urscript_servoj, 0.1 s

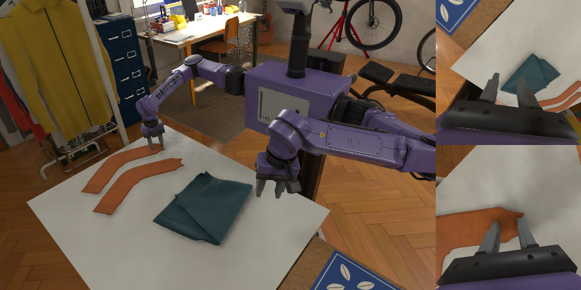R joints 94 104 74 115 -67 -96 -25, 354 -501 815, 0 0 -100, -90 43 0, 38. L joints 110 51 90 107 -30 -113 -45, 460 158 1033, 0 -17 -99, 63 -77 13, 40. Torso joints 681. Base. Camera 904 400 1567, -58 -54 -60, -65 76 -5
servoj([1.6430, 1.8232, 1.2985, 2.0016, -1.1678, -1.6759, -0.4332]) # right
rq_move(152) # right
servoj([1.9213, 0.8962, 1.5691, 1.8717, -0.5312, -1.9801, -0.7940]) # left
rq_move(147) # left
set_torso([0.681])
set_base([0.000, 0.000, 0.0000])

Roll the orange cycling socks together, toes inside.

servoj([1.6430, 1.8254, 1.2950, 2.0026, -1.1745, -1.6662, -0.4380]) # right
servoj([1.9212, 0.8952, 1.5690, 1.8708, -0.5312, -1.9801, -0.7939]) # left
set_base([0.000, 0.000, 0.0001])
